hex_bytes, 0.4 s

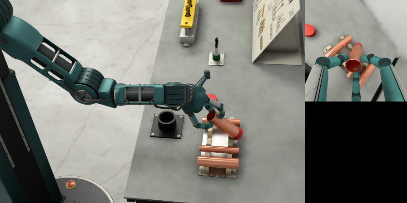R 102 1175 1079, 59 80 5, 19 -8 -98, 36, tips 0 -29 152, 19 11 150, -24 14 152. Base. Camera 1308, -6 71 70, 100 8 0

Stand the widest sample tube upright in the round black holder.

7946D94F487459AA08DB580080F7FE80480F8057F57F27FF800800800
